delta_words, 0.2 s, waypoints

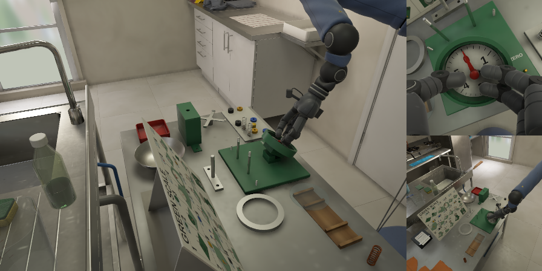R 243 564 807, -53 83 -16, 13 27 95, 20, tips 0 -24 159, 15 19 160, -15 19 160. Base. Camera 650, -2 55 83, 100 3 0

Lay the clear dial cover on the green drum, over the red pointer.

R right 1 up 1 tipaway 0 close 5t500504500i500500500m500498499 B500500500
